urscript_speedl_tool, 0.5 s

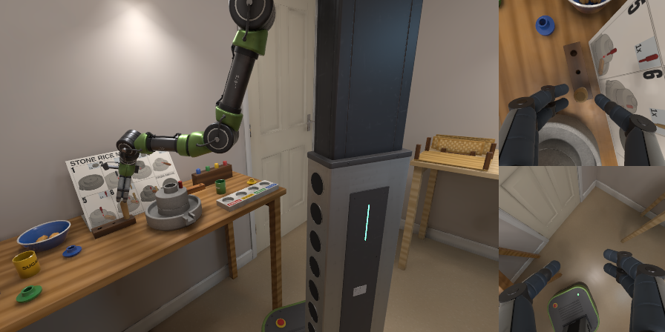R 482 262 1252, 4 86 50, 100 1 -8, 64, tips 0 -41 145, 12 40 147, -12 40 146. L -528 388 881, -26 94 -21, -41 8 91, 38, tips 0 28 145, 12 -27 146, -12 -27 146. Base. Camera 511, -2 31 95, 100 6 0

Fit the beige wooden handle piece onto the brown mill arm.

speedl(in_tool([0.000, 0.000, 0.000, 0.00, 0.00, 0.00]), a=5) # right
rq_move(126) # right
set_thumb([0.000, 0.000, 0.000]) # right
set_index([0.000, 0.000, 0.000]) # right
set_middle([0.000, 0.000, 0.000]) # right
speedl(in_tool([-0.020, 0.005, 0.061, 0.00, 0.00, 0.00]), a=5) # left
rq_move(192) # left
set_thumb([0.000, -0.003, 0.001]) # left
set_index([0.000, 0.005, 0.001]) # left
set_middle([0.000, 0.003, 0.001]) # left
set_base([0.000, 0.000, 0.000])
